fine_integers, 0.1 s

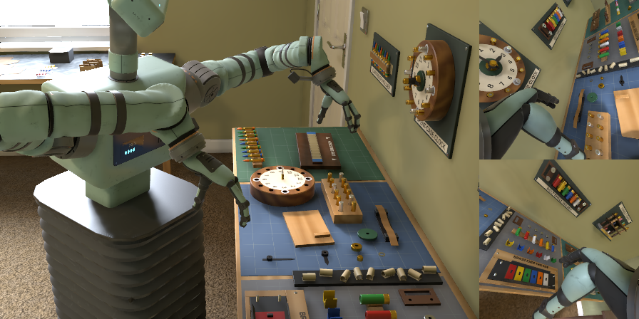R 468 -148 276, 1 0 -100, 99 17 1, 81, tips 13 -10 103, 18 89 104, 3 90 105. L 388 405 251, 0 0 -100, -100 0 0, 81, tips 13 10 103, 18 -89 104, 3 -88 105. Base. Camera 1002 -752 753, -57 70 -42, 78 63 -1
46803,-14832,27565,20169,24006,50,8060,1262,-1034,10330,1783,8898,10428,339,8962,10529,38767,40491,25054,22187,-22206,0,8060,1267,1030,10332,1765,-8900,10426,346,-8840,10526,0,0,0

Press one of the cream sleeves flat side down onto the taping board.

46816,-14811,27593,20172,24005,57,8060,1258,-1031,10331,1784,8895,10429,337,8961,10529,38756,40474,25059,22186,-22204,-8,6598,1267,1029,10332,1365,-8900,10426,446,-4140,8226,-8,6,0
